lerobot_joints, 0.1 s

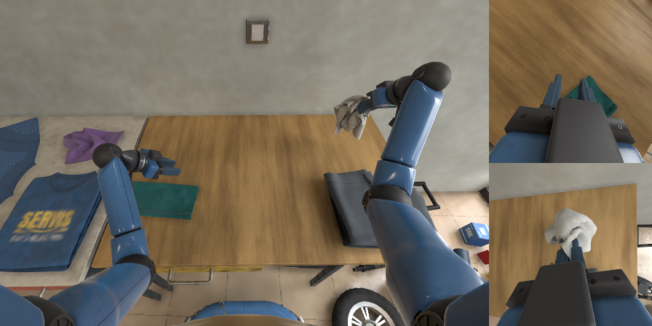R joints 24 48 83 23 -102 -22, 712 -406 1063, 55 18 -81, 18 -98 -9, 8. L joints 21 19 100 42 -103 -61, 583 254 900, 38 -55 -74, -82 -57 0, 35. Torso joints 613. Base. Head 0 52. Camera 106 0 1532, 62 0 -78, 0 -100 0
{"right_j1.pos": 24.3, "right_j2.pos": 48.4, "right_j3.pos": 83.0, "right_j4.pos": 23.4, "right_j5.pos": -102.4, "right_j6.pos": -21.9, "right_grip.pos": 9, "left_j1.pos": 21.2, "left_j2.pos": 18.8, "left_j3.pos": 100.0, "left_j4.pos": 42.2, "left_j5.pos": -102.7, "left_j6.pos": -61.1, "left_grip.pos": 37, "t1.pos": 612.9, "forward.pos": 0.0, "left.pos": 0.0, "turn_left.pos": 0.0, "pan.pos": -0.1, "tilt.pos": 51.7}

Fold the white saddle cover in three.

{"right_j1.pos": 22.3, "right_j2.pos": 47.9, "right_j3.pos": 87.2, "right_j4.pos": 26.3, "right_j5.pos": -103.5, "right_j6.pos": -21.0, "right_grip.pos": 6, "left_j1.pos": 21.3, "left_j2.pos": 18.8, "left_j3.pos": 100.0, "left_j4.pos": 42.2, "left_j5.pos": -102.7, "left_j6.pos": -61.1, "left_grip.pos": 37, "t1.pos": 612.9, "forward.pos": -0.1, "left.pos": 0.0, "turn_left.pos": 0.0, "pan.pos": -0.2, "tilt.pos": 51.7}
